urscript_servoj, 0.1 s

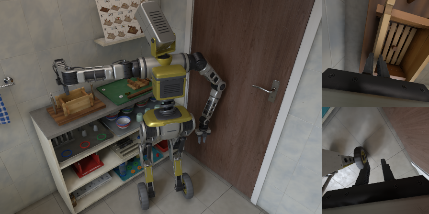R joints 16 45 -112 70 0 -23 106, 81 -330 465, 0 0 -100, 0 -100 0, 30. L joints 74 100 -81 87 93 -83 -78, 296 599 936, 0 0 -100, -91 -42 0, 11. Torso joints 411. Base. Camera -1228 371 1743, 81 -23 -55, -27 -96 0
servoj([0.2825, 0.7846, -1.9589, 1.2194, -0.0010, -0.3972, 1.8432]) # right
rq_move(185) # right
servoj([1.2999, 1.7439, -1.4190, 1.5269, 1.6244, -1.4549, -1.3547]) # left
rq_move(230) # left
set_torso([0.411])
set_base([0.000, 0.000, 0.0000])

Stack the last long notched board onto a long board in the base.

servoj([0.2827, 0.7851, -1.9590, 1.2205, -0.0009, -0.3977, 1.8431]) # right
servoj([1.2991, 1.7442, -1.4208, 1.5277, 1.6245, -1.4521, -1.3542]) # left
rq_move(204) # left
